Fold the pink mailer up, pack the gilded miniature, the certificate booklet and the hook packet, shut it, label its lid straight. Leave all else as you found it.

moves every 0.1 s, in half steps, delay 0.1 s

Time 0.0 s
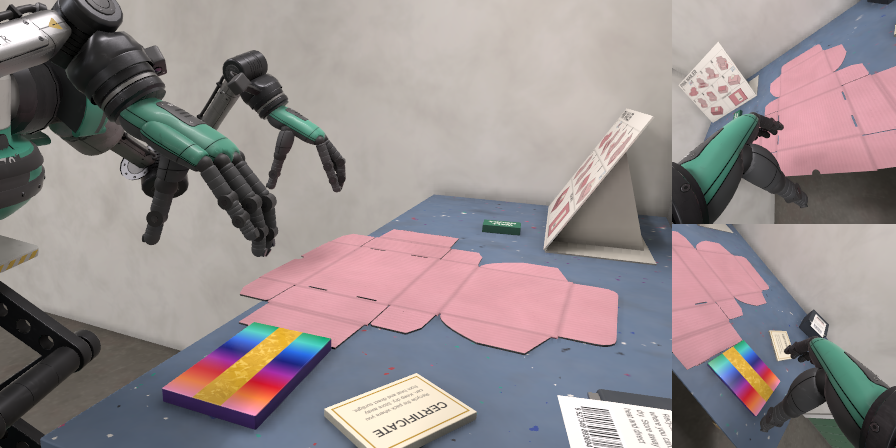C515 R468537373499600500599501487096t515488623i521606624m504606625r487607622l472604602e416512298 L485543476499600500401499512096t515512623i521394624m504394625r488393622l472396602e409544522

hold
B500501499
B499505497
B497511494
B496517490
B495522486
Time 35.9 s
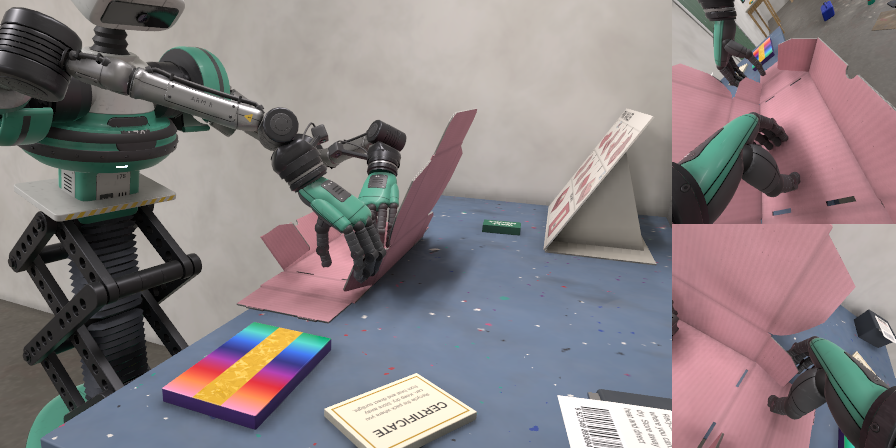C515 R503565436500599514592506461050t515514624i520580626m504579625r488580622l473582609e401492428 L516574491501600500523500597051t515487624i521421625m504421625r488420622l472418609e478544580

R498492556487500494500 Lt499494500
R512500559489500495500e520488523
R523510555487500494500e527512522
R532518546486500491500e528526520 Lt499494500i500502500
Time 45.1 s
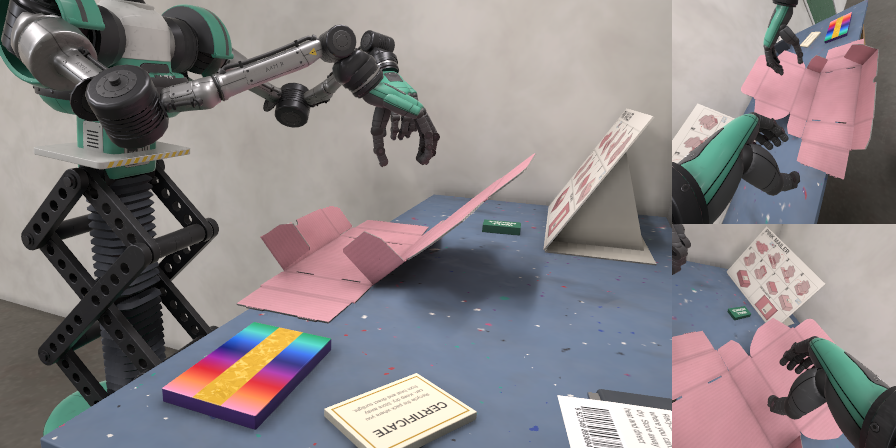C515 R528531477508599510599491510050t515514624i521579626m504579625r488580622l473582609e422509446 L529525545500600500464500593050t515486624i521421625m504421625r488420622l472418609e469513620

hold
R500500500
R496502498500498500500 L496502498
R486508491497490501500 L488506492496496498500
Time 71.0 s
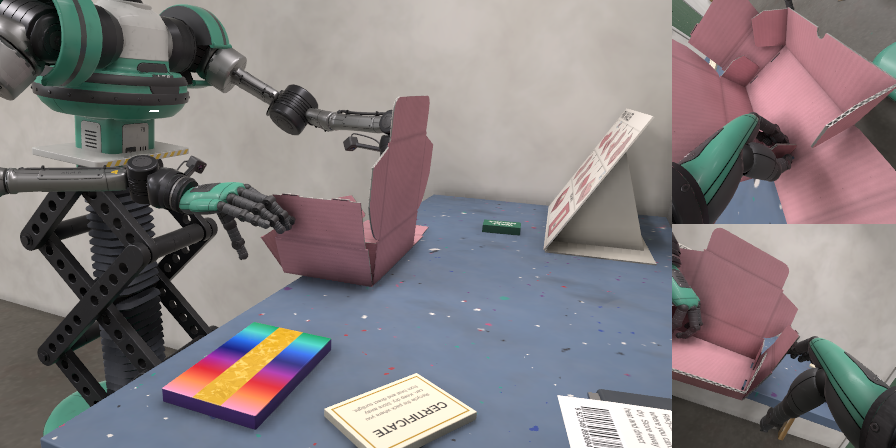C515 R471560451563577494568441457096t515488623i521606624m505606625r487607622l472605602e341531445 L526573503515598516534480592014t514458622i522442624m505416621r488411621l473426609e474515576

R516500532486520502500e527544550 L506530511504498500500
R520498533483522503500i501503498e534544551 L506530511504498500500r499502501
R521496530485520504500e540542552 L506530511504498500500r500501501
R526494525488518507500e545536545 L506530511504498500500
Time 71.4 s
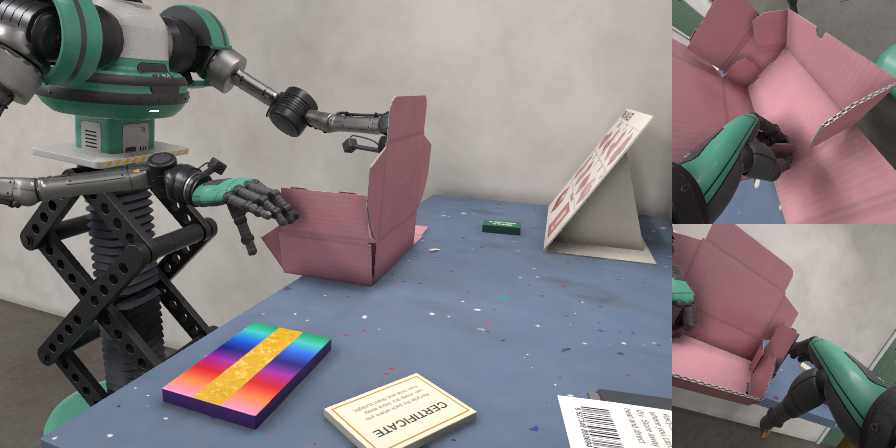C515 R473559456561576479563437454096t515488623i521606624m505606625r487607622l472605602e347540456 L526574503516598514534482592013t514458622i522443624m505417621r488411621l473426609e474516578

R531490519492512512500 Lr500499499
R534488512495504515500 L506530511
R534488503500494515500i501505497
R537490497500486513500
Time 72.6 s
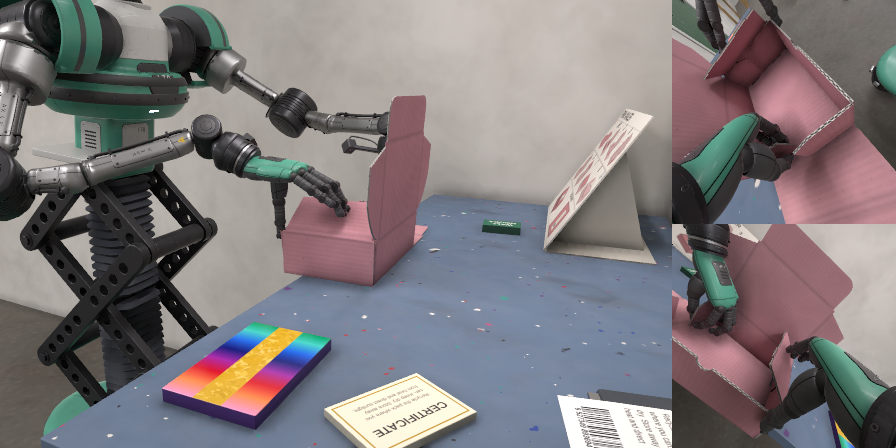C515 R489556462540591489588459478096t515486622i520609623m505606625r487607622l472605602e372536443 L526574503516598513533483593013t514458622i522443624m505417622r487411621l473426609e473517579

R517520501498500537500t500505501i502503498
R512516499496506527500i501501499
Rt500504502i499499501m499501501
Ri499499501
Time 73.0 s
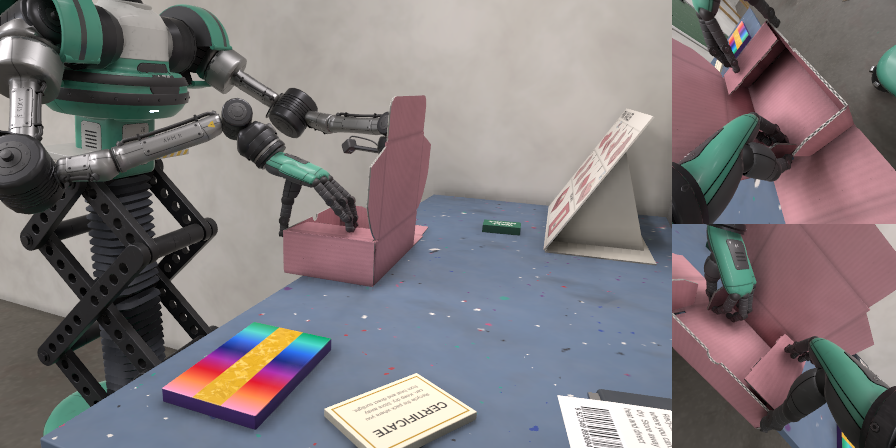C515 R492559463514599492598485484096t515487623i522608623m505606625r487607622l472605602e384534442 L526574503516598512533483593013t514458622i522443624m505417622r487411621l473426609e473517578

Ri499499500
hold
Rm500499500
Rm500498500
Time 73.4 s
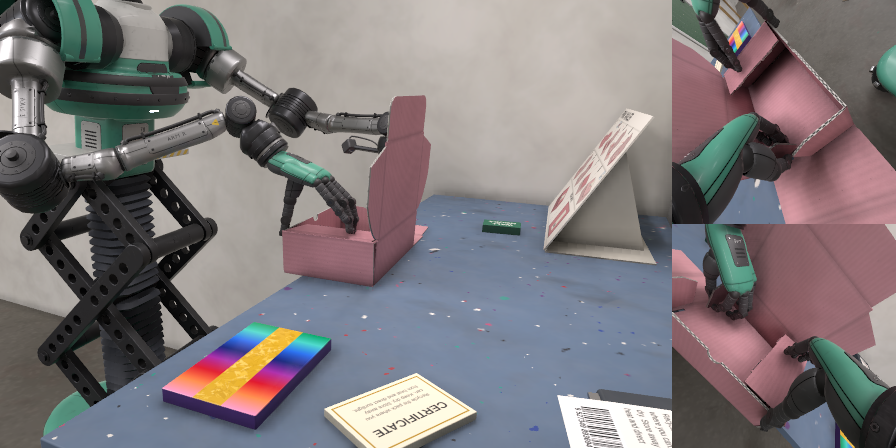C515 R492559463511599491598488484096t515488623i521604625m504608625r487607622l472605602e385533442 L526574503516598512533483593013t514458622i522443624m505417622r487411621l473426609e473517578

R504512497502498501500t500505501i500497500m500493500r500495500l500496502
R503514495504490497500t500504501i500497500
R499518488506480492500i500498500e465486475
R495522482507466486500i500502499m500494501r500496499
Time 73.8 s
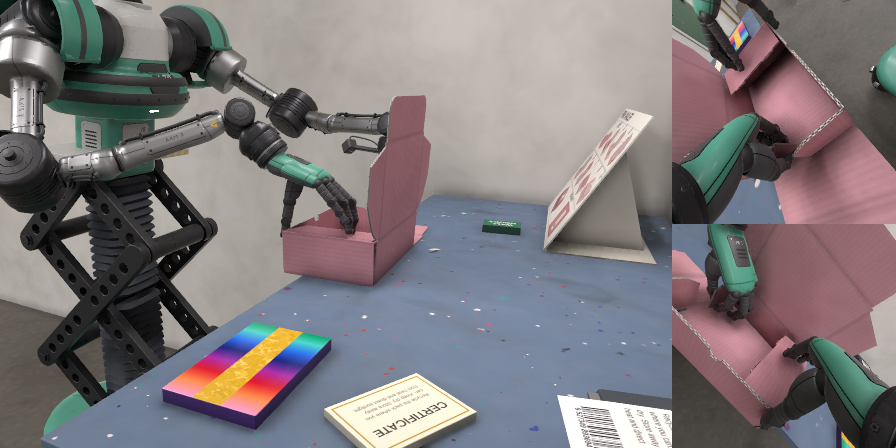C515 R492560462513599492598486487096t516490624i521598627m504605625r488603622l472601604e384533441 L526574503516598512533483593013t514458622i522443624m505417622r487411621l473426609e473517578

R494522480508456484500m501494501
R494522480509452486500i500505498m501494500r500496500l500503499
R498518477507448490500i500508498r500494500l500504498
R499516478503446495500m500495500
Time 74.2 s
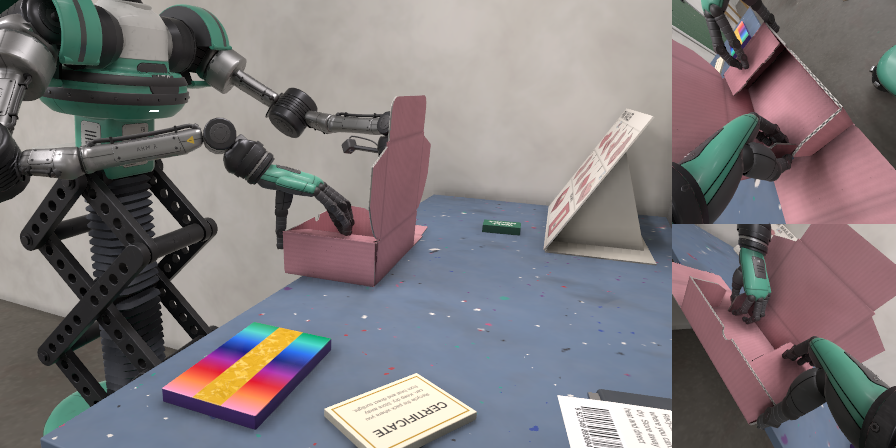C515 R490562460525597503596475515095t520489623i521596627m504602625r488599621l472601604e375526433 L526574503516598512533483593013t514458622i522442624m504416622r487411621l472426609e473517578

R503512479501446498500m500494500r500495500
R507512486502446501500m500494500r500494500
R511510492501444503500r500494500
R515508496499444506500m500494501r500494500
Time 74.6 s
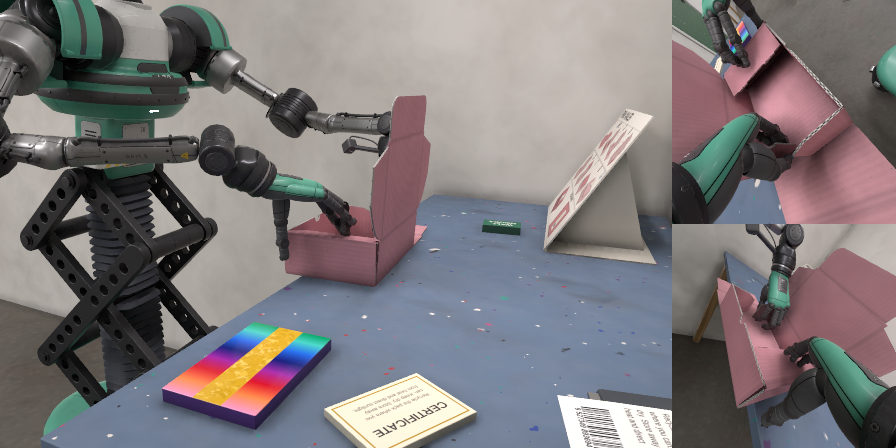C515 R490563456526596514582471549094t515492624i521603625m504598625r487594621l472605602e377519427 L526574503516598512533483593013t514458622i522442624m505417622r487411621l472426609e473517579

R517506497497444505500m500494501r500494501
R517504497497446505500t500502501m500499501r500503501
R516506499497454505500t500509502i500496501m500499500
R513510500495466506500r500506500
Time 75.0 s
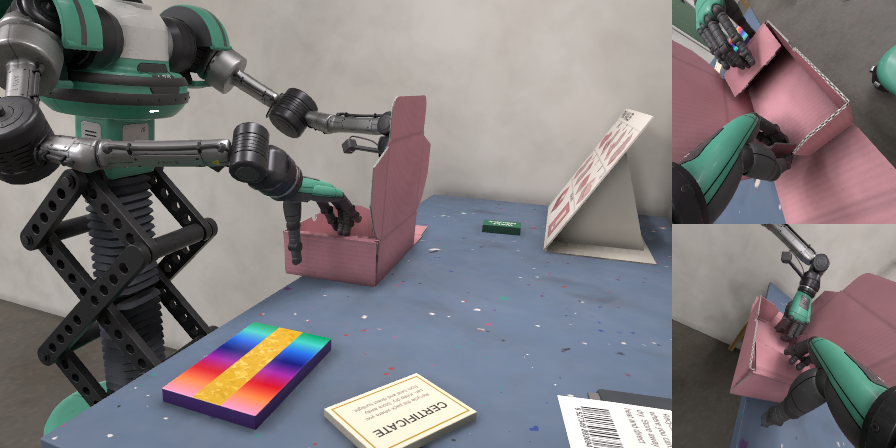C515 R493563456517596521556473578091t515492624i521604625m504593625r487588622l472605602e392520431 L526574503516598512533483593013t514458622i522442624m505417622r487411621l472426609e473517579

R511514501493480506500t500508501m500498500r500502500
R507518499490492507500t500503500
R504520500489498506500
R504520500489500506500
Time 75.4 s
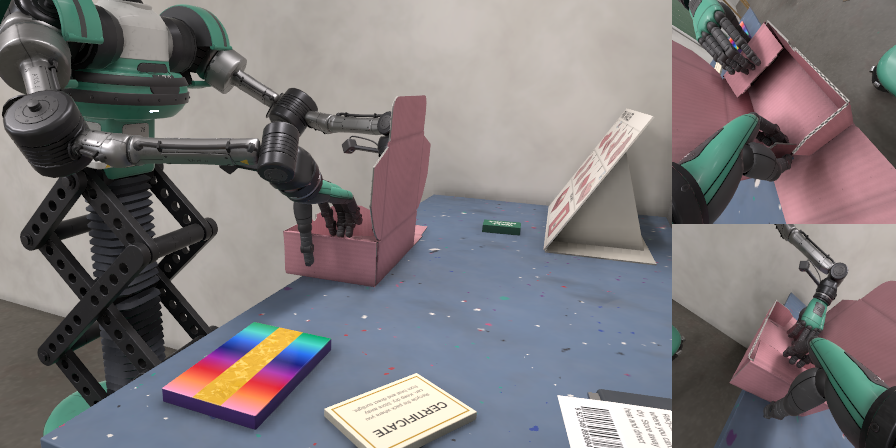C515 R494564456510598520543478588079t515502626i521599626m504593625r487594622l472605602e401518434 L526574503516598512533483593013t514458622i522442624m505417622r487411621l472426609e473517579

R505518498488500507500
R506520496487500509500
R504518495488500507500t500502500i500499500m500497500
R504518497486500507500
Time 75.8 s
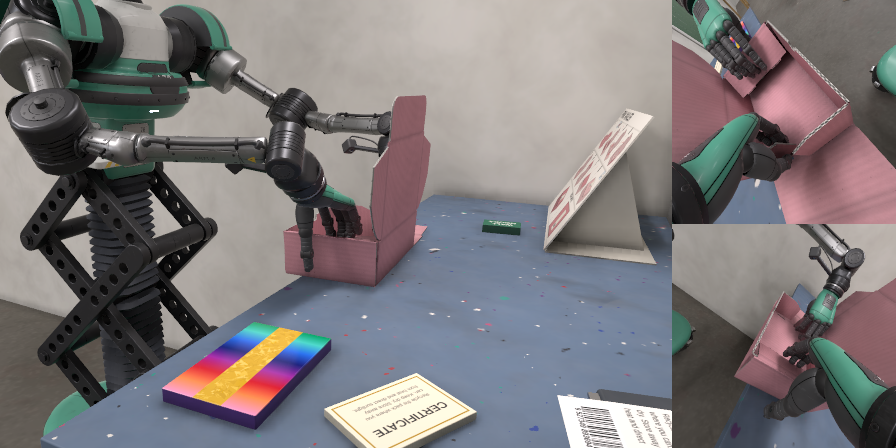C515 R494568455506599511543487589080t515502626i521599626m504593625r487594622l472605602e402517434 L526574503516598512533483593013t514458622i522442624m505417622r487411621l472426609e473517579

R504516497489500506500
R504514497490500507500t500501500i500499501
R502512496493500506500t500501500m500497501
R502510496494500504500
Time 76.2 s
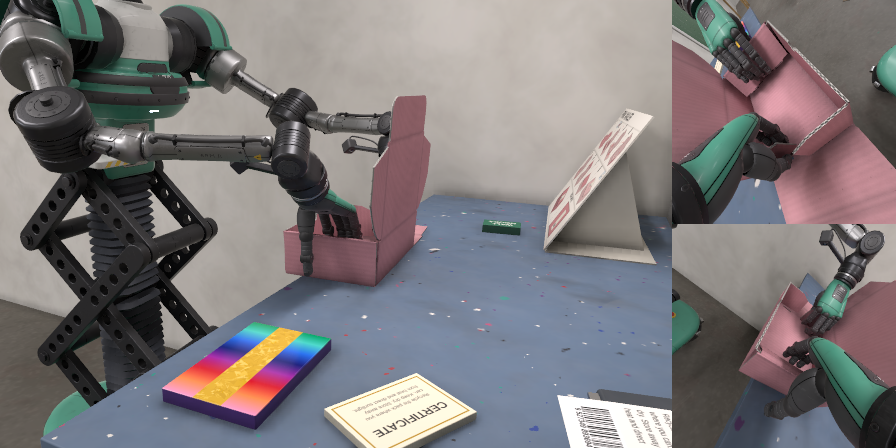C515 R493570454502600503543496590076t515504626i521599626m504592625r487594622l472605602e404516435 L526574503516598512533483593013t514458622i522442624m505417622r487411621l472426609e473517579

R502508496
Ri500499500
R502506496
hold
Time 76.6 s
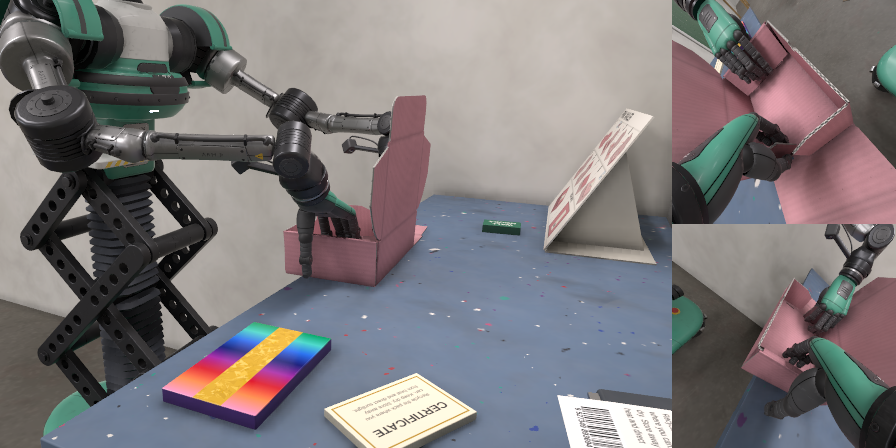C515 R493571454501600500543499590075t516504626i521598627m503591625r487594622l472605602e404516435 L526574503516598512533483593013t514458622i522442624m505417622r487411621l472426609e473517579

hold
R504504497
R503504495
R503504495502500501500
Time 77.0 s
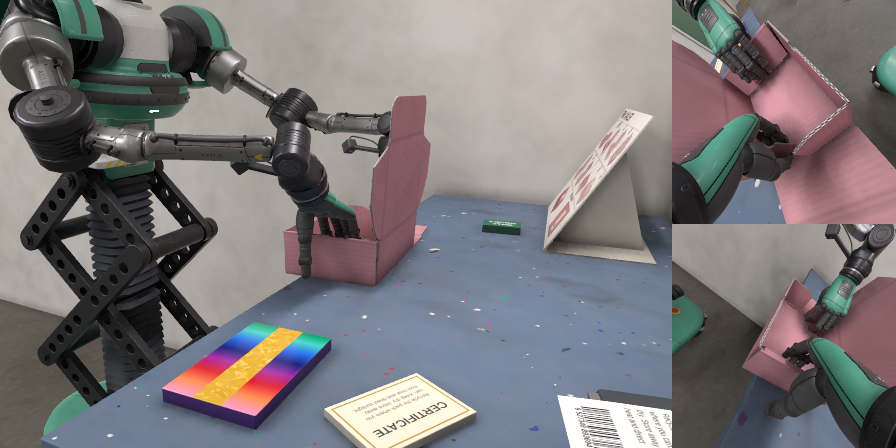C515 R493571454501600501543499590074t516504626i521597627m503591625r487594622l472605602e404516435 L526574503516598512533483593013t514458622i522442624m505417622r487411621l472426609e473517579

R503502495505500498500
R503502495506500496500
R503502495508500497500
R503502495511502496500
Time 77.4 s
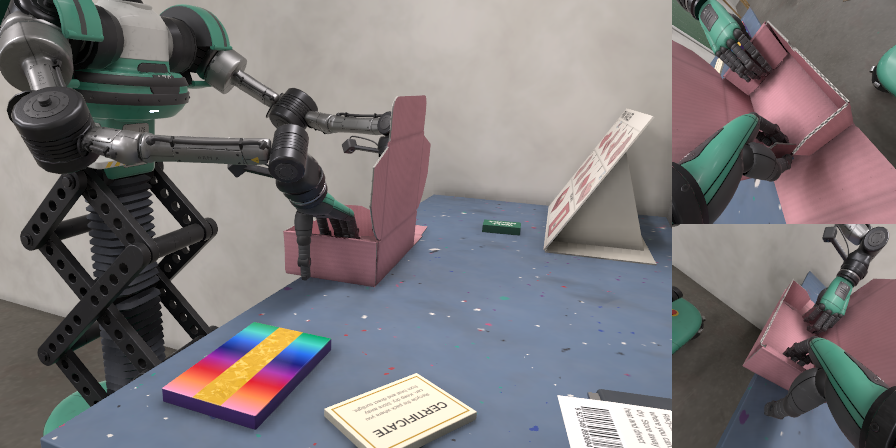C515 R493571453502600503543496590075t516504626i521597627m503592626r487594622l472605602e403517434 L526574503516598512533483593013t514458622i522442624m505417622r487411621l472426609e473517579

R501502494511500496500
R502502492509500495500
R503502493508500497500
R503502495508500497500
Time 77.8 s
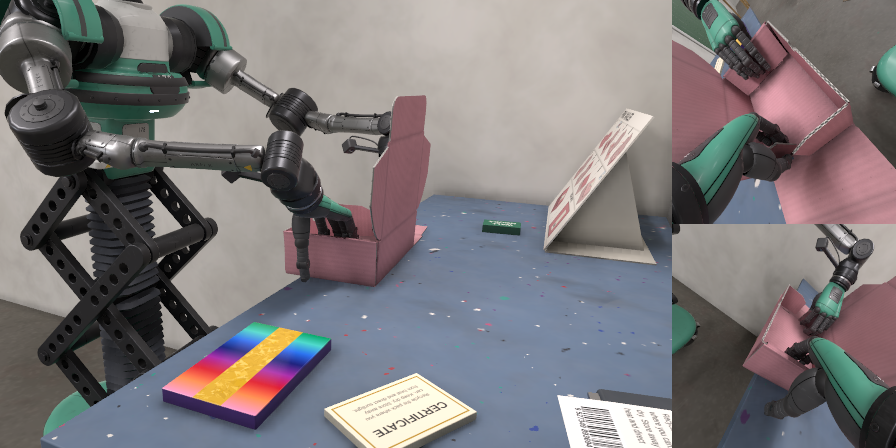C515 R492571452506599511543488590075t516504626i521597627m504592626r487594622l472605602e401518434 L526574503516598512533483593013t514458622i522442624m505417622r487411621l472426609e473517579

hold
hold
hold
hold
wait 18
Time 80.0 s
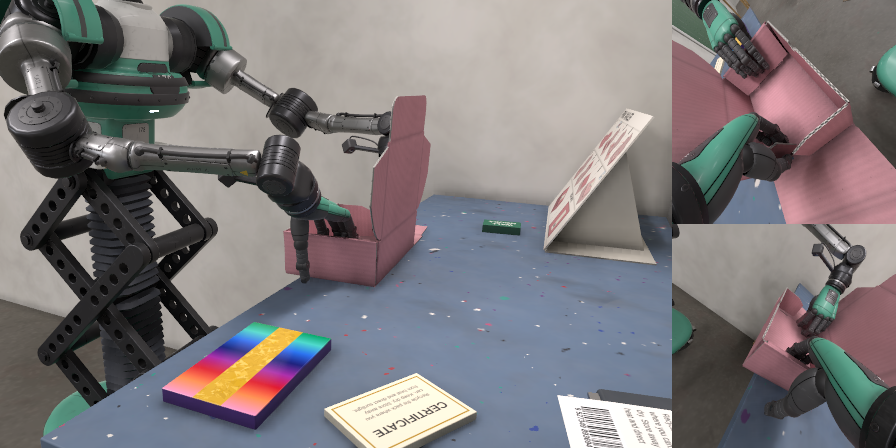C515 R492571452507599514543484589075t516504626i521597627m504592626r487594622l472605602e401518435 L526574503516598512533483593013t514458622i522442624m505417622r487411621l472426609e473517579

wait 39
R504502500499500502500
R505502503496500503500
R507502503495500502500
R507502503494502504500
R507502503
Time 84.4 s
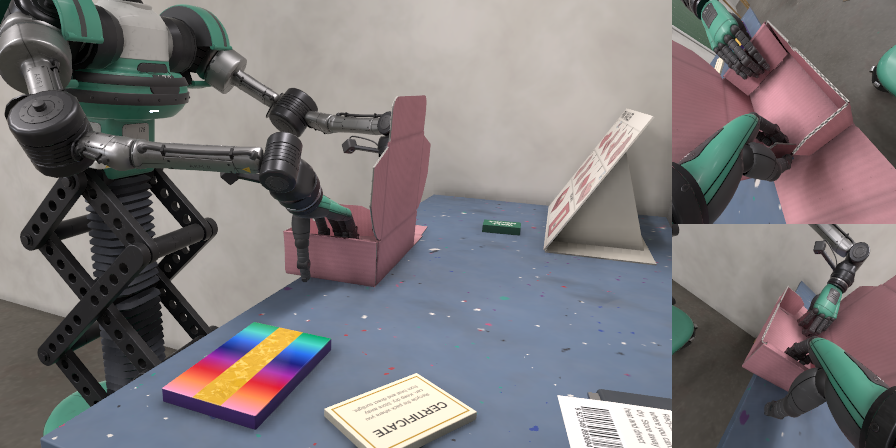C515 R492571452506599511543487589074t516504626i521597627m504591626r487594622l472605602e401518435 L526574503516598512533483593013t514458622i522442624m505417622r487411621l472426609e473517579

R507502503496500503500
R507502503494500504500
R507502503494500504500
R506502505494500504500
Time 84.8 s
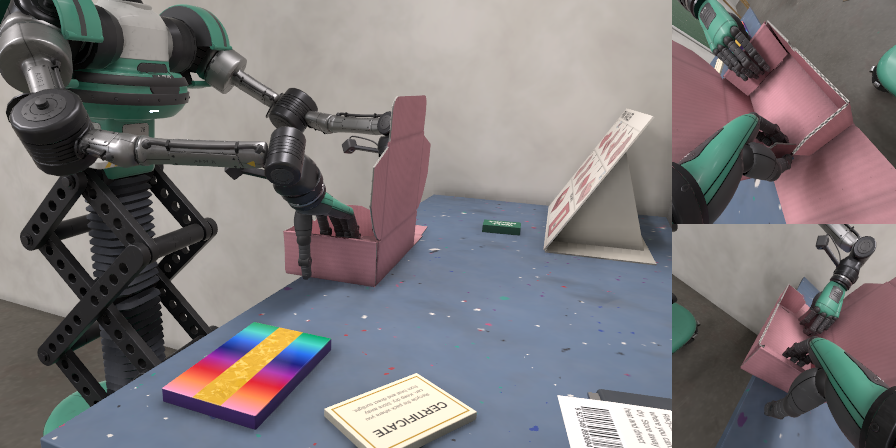C515 R493570453504600508544491590074t516504626i521597627m504590626r487594622l472605602e402517435 L526574503516598512533483593013t514458622i522442624m505417622r487411621l472426609e473517579

R506502505494500504500
R507502503
R507504503496500503500
Rt500501500
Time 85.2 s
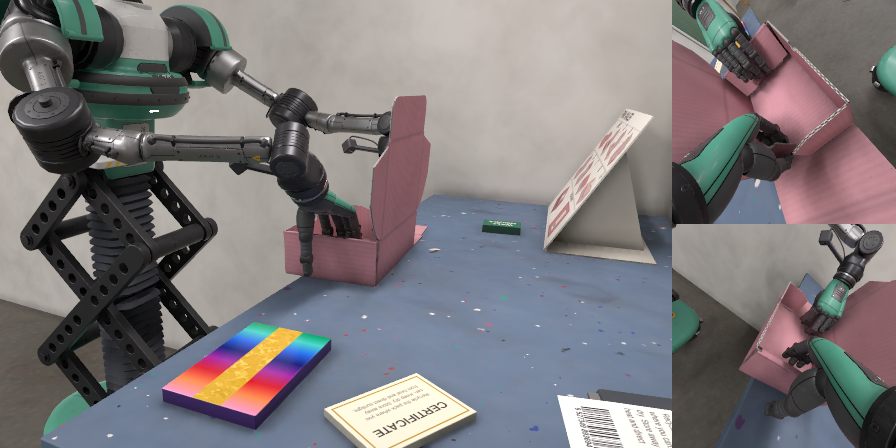C515 R493570454502600504544495590074t516504626i521597627m504590626r487594622l472605602e403517435 L526574503516598512533483593013t514458622i522442624m505417622r487411621l472426609e473517579

hold
hold
hold
hold
hold
R504504497
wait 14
R504504497t500498500m501500500r500501500
R502502496t499492499i500504499m500506500r500506500
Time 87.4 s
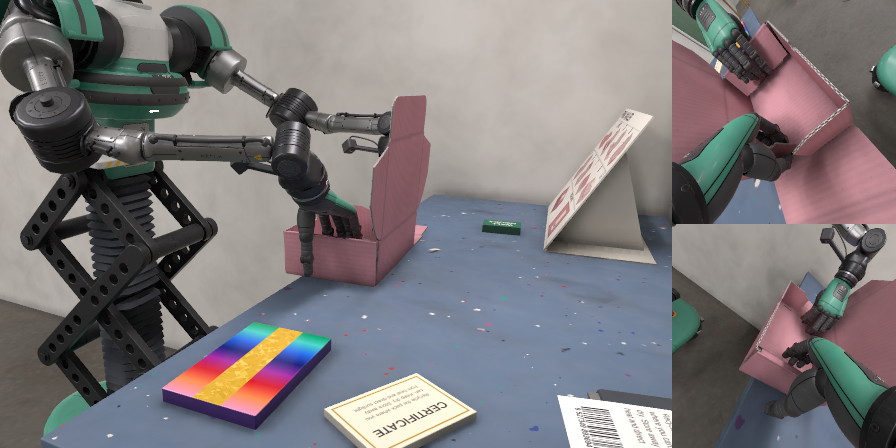C515 R493570454502600503544496590073t516505626i521597627m504590626r487594622l472605602e403517435 L526574503516598512533483593013t514458622i522442624m505417622r487411621l472426609e473517579

R499502493t499485498i500508498m500514500r500511500
R498502490t500485498i500508498m500514500r500512499
R497504488502500501500m500512499
R498502486t500496499i500502499m500507499
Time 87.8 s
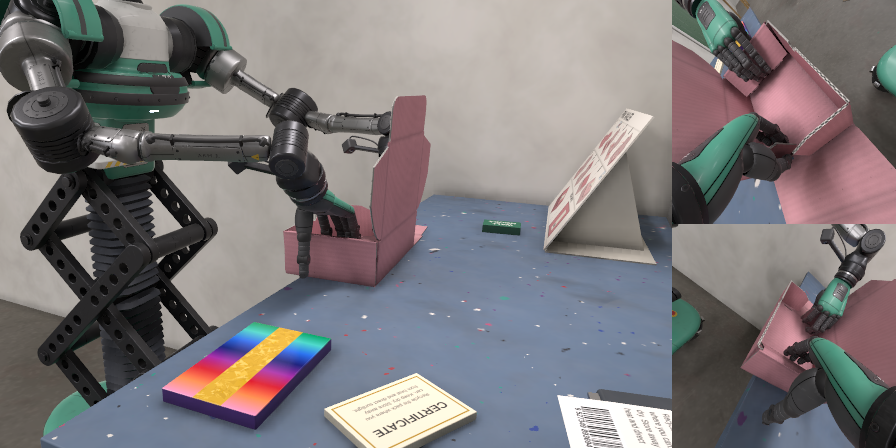C515 R493570453502600503544496590096t515492624i521604625m504603626r487604622l472605602e403517434 L526574503516598512533483593013t514458622i522442624m505417622r487411621l472426609e473517579

R500502487
R499502488500500500500
R500502491m500498501
R501502494502500501500m500497501
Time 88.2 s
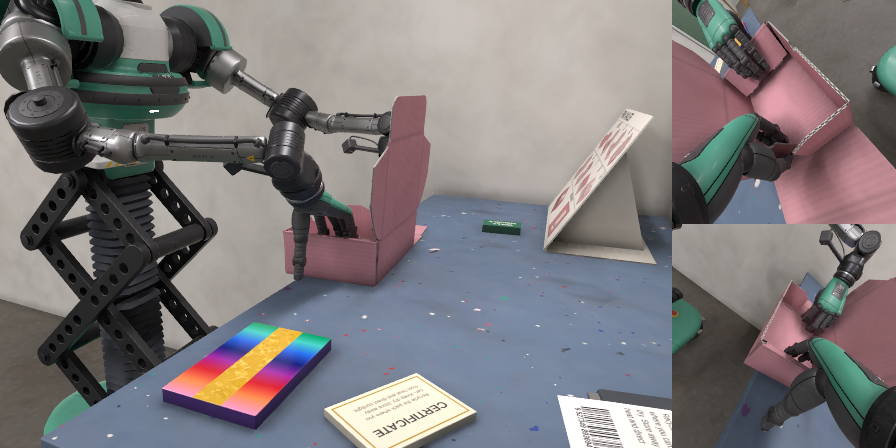C515 R492570451502600504544495590096t515488623i521605624m504610625r487607621l472605602e402516434 L526574503516598512533483593013t514458622i522442624m505417622r487411621l472426609e473517579

hold
R504504497i501502500
Rm500499500
Ri501502499
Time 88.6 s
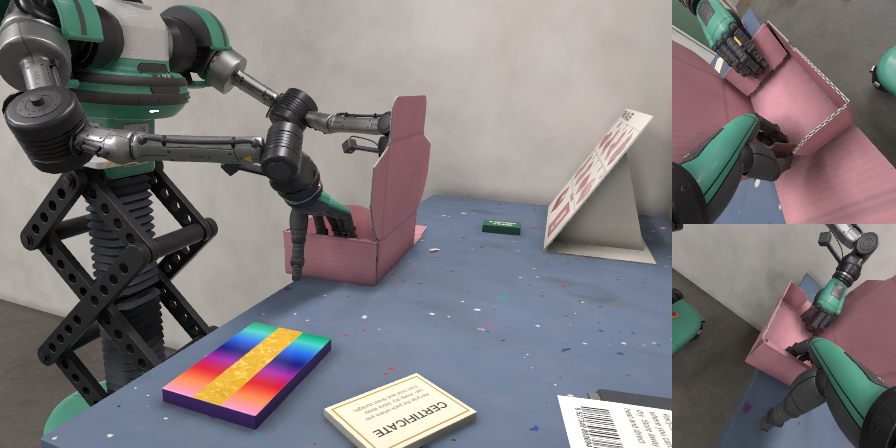C515 R491570450502600505544495590096t515488623i521605624m504607626r487607621l472605602e401516433 L526574503516598512533483593013t514458622i522442624m505417622r487411621l472426609e473517579

Rt500502501r500496500l500498501
Rt500508501i500499500r500490500l500494503
Rt500512501r500490501l500492504
R504504500t500513501r500500501
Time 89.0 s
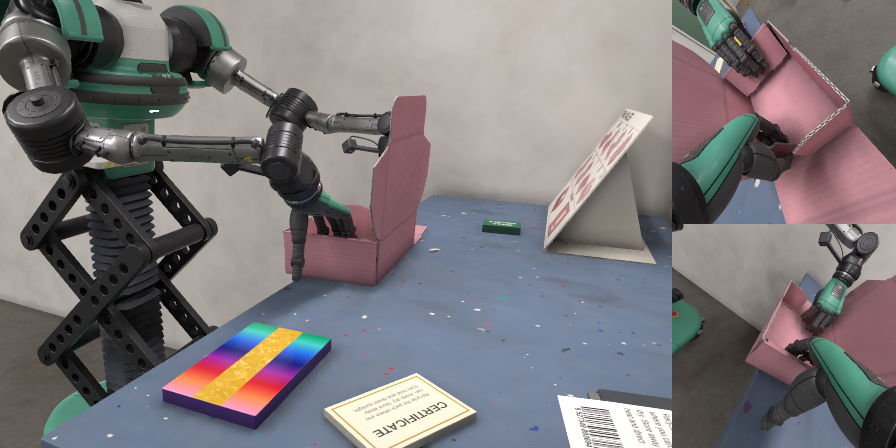C515 R491570450502600505543495590096t515490624i522607624m504608625r487605621l472602603e401516433 L526574503516598512533483593013t514458622i522442624m505417622r487411621l472426609e473517579

Rl500496502
Rl501494503
Rl501489503
R504504500t500501498
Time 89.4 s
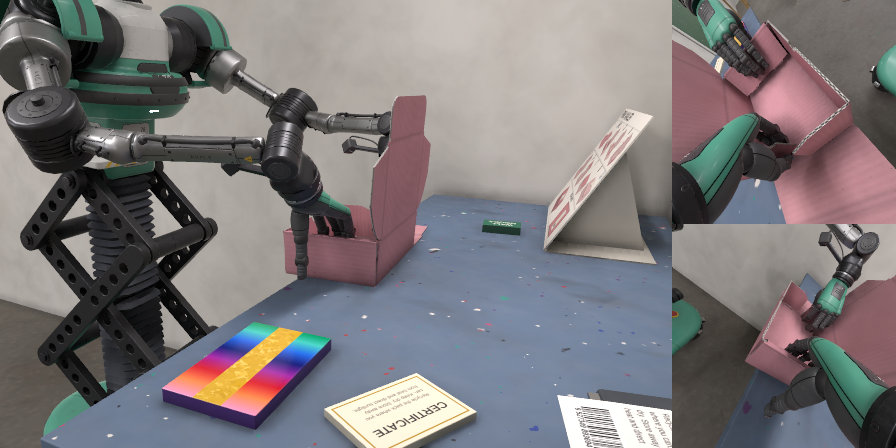C515 R491570450502600505543495590087t515504627i522606624m504607625r487605622l472596607e401516433 L526574503516598512533483593013t514458622i522442624m505417622r487411621l472426609e473517579

R504504500t500507499l500495502
R504504500t500511500
R506504501t500512500
R505504503t500506500i499491502m500497500l500505498
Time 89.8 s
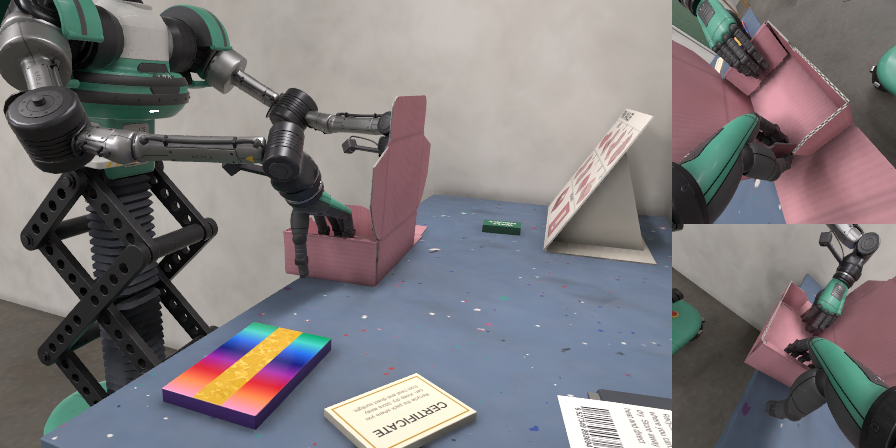C515 R491570451502600505543495590082t515509625i522606624m504607625r487605622l472592608e402516434 L526574503516598512533483593013t514458622i522442624m505417622r487411621l472426609e473517579

R505506503499500502500t500508499i499487502m500494500l500504498
R505506503t500507499i499488502m500494500l500503499
R507504503i500491501m500495500
R507502503t500504500i500492501m500496500l500498501
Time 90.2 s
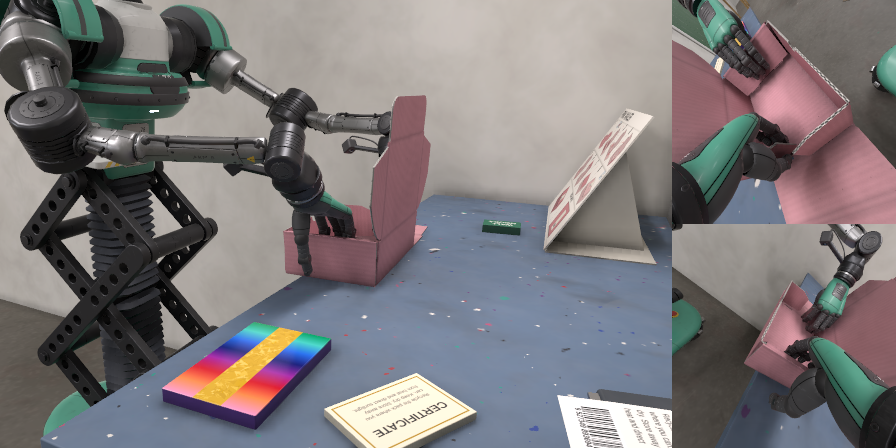C515 R492570451502600504543495590065t515519624i521598625m504602625r487605622l472595607e402517434 L526574503516598512533483593013t514458622i522442624m505417622r487411621l472426609e473517579

Rt500503500m500497500l500501500
R506502501t500503500i500493500m500497500l500499500
R505504503l500499500
R507504503497500501500t500502500l500499501
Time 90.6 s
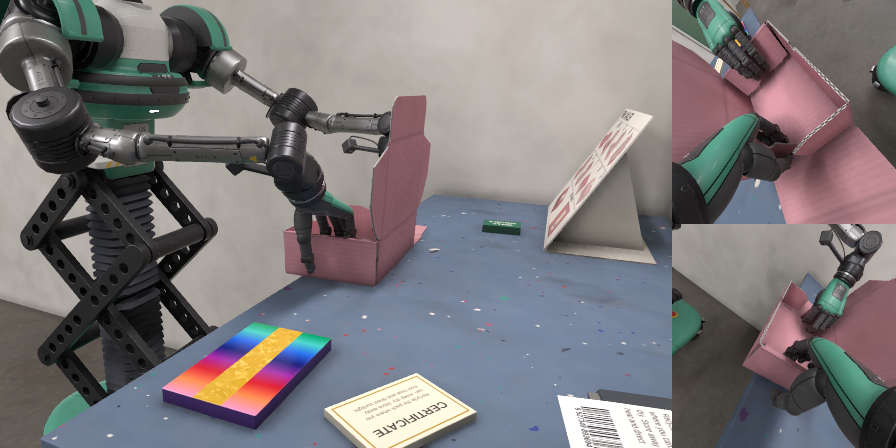C515 R492570452502600504543495590057t515524624i521593626m504598625r487605622l473594607e403517434 L526574503516598512533483593013t514458622i522442624m505417622r487411621l472426609e473517579

Rt500502499i500495500m500498500l499499501
R505502503
R505504503t500502500m500498500l500501500
R507504503i500496500l500499500
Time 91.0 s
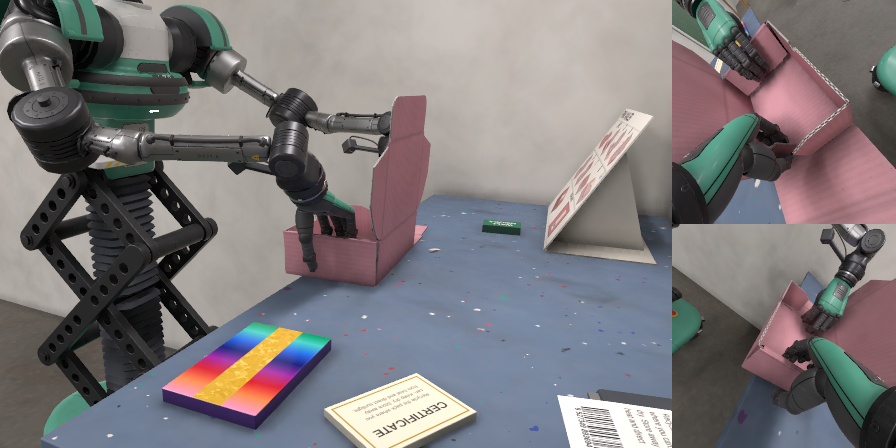C515 R493570453502600503543496590051t515526623i521590625m504595625r487605622l472591609e403517434 L526574503516598512533483593013t514458622i522442624m505417622r487411621l472426609e473517579

R507504503m500499500l500501500e504494497
R507504503t500501500i500496501m500498500l500498501
Rt500502500i500496501
R504504502l500499500
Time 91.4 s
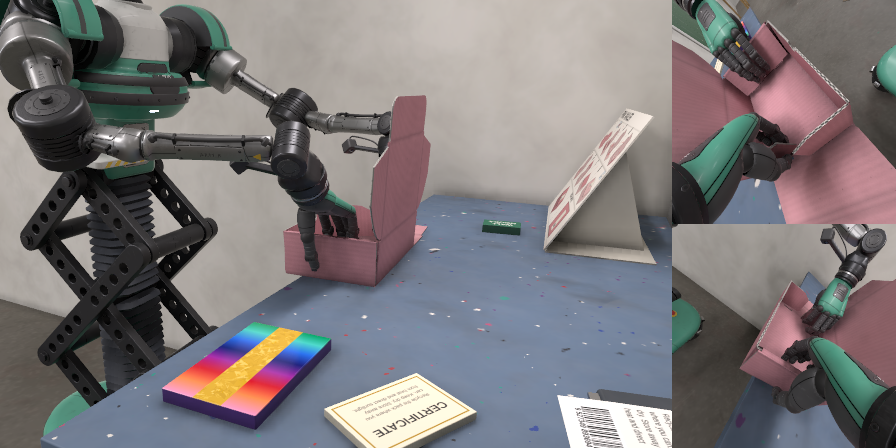C515 R493570454502600503543496590048t515528624i521588625m504594625r487605622l473591609e403516434 L526574503516598512533483593013t514458622i522442624m505417622r487411621l472426609e473517579

Rm500499500l500501500
R504504500m500499500
Ri500497500
Rt500501500m500499500
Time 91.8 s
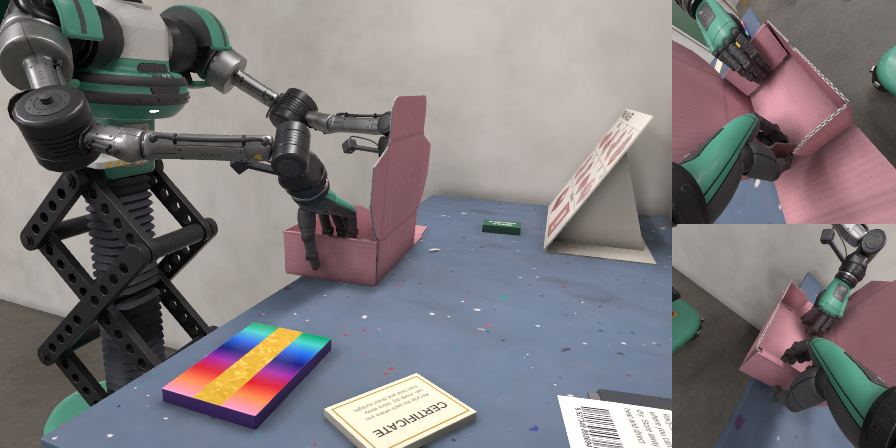C515 R493570454502600503543496590045t515529624i521586626m504593625r487605622l473588610e403516434 L526574503516598512533483593013t514458622i522442624m505417622r487411621l472426609e473517579

hold
Rm500499500
Rt500501500i500497500m500499500
R503506499499500502500
Rm500499500
R504506497497500501500t500501500i500497500
